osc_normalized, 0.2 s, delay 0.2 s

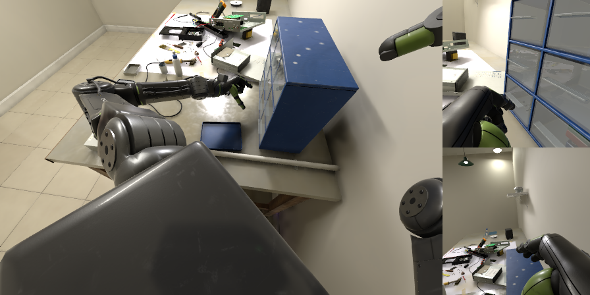R 292 92 1243, 1 81 -59, 87 29 41, 96, tips 15 -12 123, 21 106 124, 4 106 125, -13 107 122, -28 104 102. L 465 411 844, 55 -52 -66, -81 -53 -26, 66, tips 15 9 124, 15 -100 126, 6 -44 74, -10 -40 66, -22 -39 59. Camera 62 58 1271, 31 42 -85, 80 -60 0

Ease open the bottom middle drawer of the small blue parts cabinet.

[0.000, 0.000, 0.000, 0.000, 0.000, 0.000, -1.00, 0.000, 0.000, 0.000, 0.000, 0.000, 0.000, 0.000, 0.000, 0.000, 0.000, 0.000, 0.000, 0.000, 0.000, 0.000, 0.005, -0.044, -0.013, -0.095, 0.101, 0.096, -0.38, 0.000, 0.000, 0.000, 0.000, 0.000, 0.000, 0.000, 0.000, 0.000, 0.000, 0.000, 0.000, 0.000, 0.000, 0.000]
